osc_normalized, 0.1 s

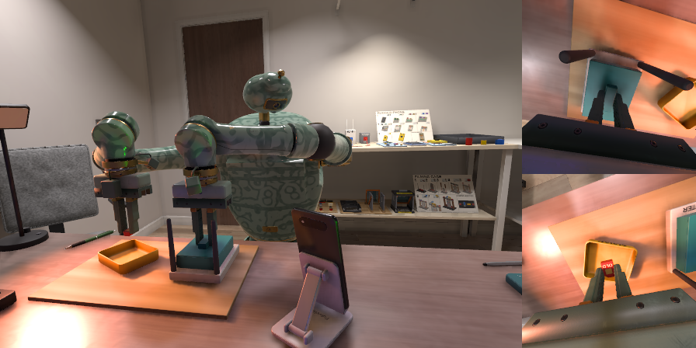R 641 -239 86, 2 1 -100, 5 100 1, 19. L 649 -53 69, 0 0 -100, 0 -100 0, 17. Base. Camera 1174 176 301, -97 -19 -17, -19 98 -4

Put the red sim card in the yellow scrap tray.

[0.000, 0.000, 0.000, 0.000, 0.000, 0.000, 0.86, 0.000, 0.000, 0.000, 0.000, 0.000, 0.000, 0.89, 0.000, 0.000, 0.000]
